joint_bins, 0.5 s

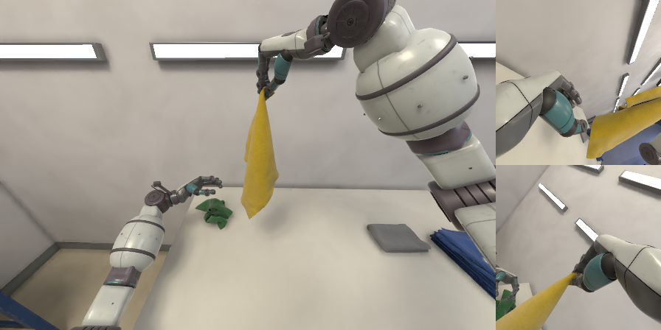R joints 96 36 -38 113 62 -77 17, 699 -50 1477, 50 21 -84, 59 63 51, 0, tips 21 48 153, 30 64 155, 6 60 153. L joints 43 20 -4 78 110 -69 18, 758 146 1073, -29 -95 10, -96 29 1, 41, tips 21 -27 153, 30 -89 155, 6 -89 155. Torso joints 524. Base. Head 0 30. Camera 172 0 1524, 87 0 -50, 0 -100 0

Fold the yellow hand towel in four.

120 126 144 109 192 139 65 0 128 128 128 128 128 128 128 128 128 144 124 121 104 138 103 120 90 128 128 128 128 128 128 128 128 128 128 128 128 128 128 128
